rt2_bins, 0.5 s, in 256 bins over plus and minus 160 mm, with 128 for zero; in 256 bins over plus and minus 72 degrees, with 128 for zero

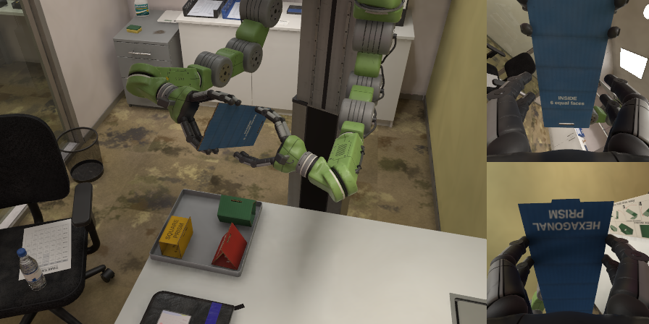R 666 55 618, 3 98 -17, 54 -16 -82, 113, tips 18 -66 148, 18 64 147, -18 64 147, -18 -65 147. L 581 86 556, -3 -99 17, -54 16 83, 112, tips 19 64 146, 18 -64 147, -18 -64 147, -18 64 146. Base. Camera 1363 602 1250, -63 -44 -64, -55 83 -2

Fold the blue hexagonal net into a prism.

0 122 122 96 131 126 115 56 128 128 128 128 128 128 128 128 128 128 128 128 110 150 120 145 120 130 83 128 117 128 128 140 128 128 141 128 128 115 128 128 128 128
